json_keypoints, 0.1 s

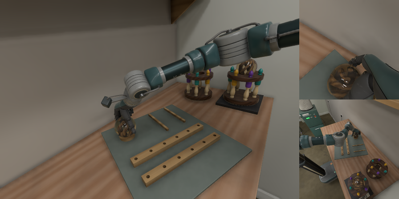R 702 -18 69, 0 0 -100, 97 -23 0, 96, tips 15 -13 123, 23 106 124, 6 106 125, -10 41 65, -22 39 59. Base. Camera 300 300 421, 57 -70 -44, -80 -60 -9
{"arm": {"points": [702.2, -18.2, 189.2, 645.2, -4.6, 69.5, 758.2, -30.8, 68.9], "thumb": [14.8, -12.6, 122.8], "index": [23.4, 106.0, 123.9], "middle": [6.3, 106.3, 125.3], "ring": [-9.7, 40.6, 65.4], "little": [-21.5, 39.5, 59.2]}, "base": [0.0, 0.0, 0.000]}

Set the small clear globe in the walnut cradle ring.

{"arm": {"points": [702.4, -18.0, 189.3, 647.8, -5.0, 69.6, 756.0, -30.1, 69.0], "thumb": [14.8, -5.6, 124.8], "index": [23.4, 96.0, 125.9], "middle": [6.3, 101.3, 125.3], "ring": [-9.8, 40.7, 65.2], "little": [-21.3, 39.4, 58.9]}, "base": [0.1, 0.0, 0.000]}
